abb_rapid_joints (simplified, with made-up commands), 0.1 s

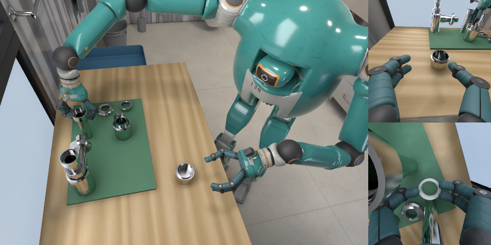R joints 82 82 -82 66 -73 62 -116, 555 -527 814, 14 5 -99, 41 -91 1, 35, tips 0 -27 130, 12 24 131, -12 25 131. L joints 28 22 -28 120 -153 44 -93, 482 -20 842, 64 -69 -33, -74 -67 -1, 75, tips 0 47 145, 12 -46 146, -12 -46 146. Torso joints 432. Base. Camera 853 57 1508, -56 -30 -77, -55 83 7
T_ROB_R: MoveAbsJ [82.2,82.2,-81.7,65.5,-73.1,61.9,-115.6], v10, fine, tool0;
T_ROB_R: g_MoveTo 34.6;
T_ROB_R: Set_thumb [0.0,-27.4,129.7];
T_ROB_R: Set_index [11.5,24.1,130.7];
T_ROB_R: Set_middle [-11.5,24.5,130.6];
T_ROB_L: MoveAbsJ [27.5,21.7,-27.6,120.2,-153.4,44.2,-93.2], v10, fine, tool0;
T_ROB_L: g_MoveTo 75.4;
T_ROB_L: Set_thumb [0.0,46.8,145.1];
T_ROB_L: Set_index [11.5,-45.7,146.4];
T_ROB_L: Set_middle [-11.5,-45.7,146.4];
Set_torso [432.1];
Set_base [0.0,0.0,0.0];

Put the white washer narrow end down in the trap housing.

T_ROB_R: MoveAbsJ [84.2,83.6,-80.7,65.5,-72.5,65.7,-119.6], v150, fine, tool0;
T_ROB_R: g_MoveTo 19.9;
T_ROB_R: Set_thumb [0.0,-24.8,128.7];
T_ROB_R: Set_index [11.5,21.1,129.7];
T_ROB_R: Set_middle [-11.5,22.3,129.9];
T_ROB_L: MoveAbsJ [25.6,16.4,-30.6,115.4,-157.8,37.8,-95.9], v300, fine, tool0;
T_ROB_L: g_MoveTo 75.6;
T_ROB_L: Set_thumb [0.0,46.9,145.6];
T_ROB_L: Set_index [11.5,-46.1,146.4];
T_ROB_L: Set_middle [-11.5,-46.1,146.4];
Set_base [0.0,0.2,0.0];
